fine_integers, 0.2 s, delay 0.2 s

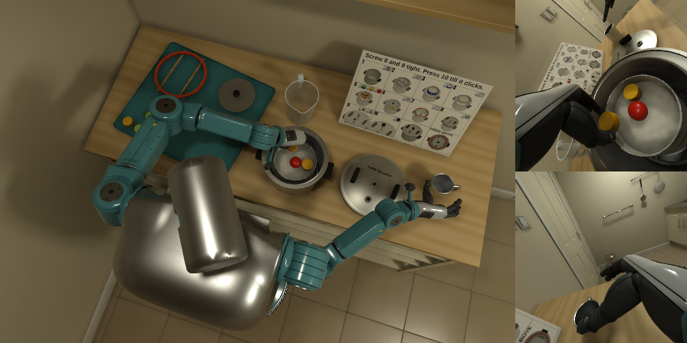R 422 -603 156, 84 -29 -45, -33 -94 0, 92, tips 15 -7 124, 21 101 125, 4 100 125. L 440 -98 152, 18 11 -98, -54 84 0, 21, tips 15 -22 124, 15 -71 126, 7 -45 63. Base. Camera -42 -202 1395, 27 14 -95, 32 -95 -5
42212,-60297,15576,24995,-4212,15398,9230,1514,-689,12417,2063,10059,12525,416,10023,12518,43982,-9803,15157,-8233,28199,881,2111,1512,-2176,12441,1479,-7095,12559,655,-4479,6277,0,0,0

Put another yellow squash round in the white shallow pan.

42242,-60289,15585,24988,-4194,15434,9290,1513,-765,12433,2057,10054,12528,425,10008,12510,44077,-9735,11125,-8221,28193,845,622,1548,-3270,12245,1570,-6004,12351,653,-4481,6268,7,0,2
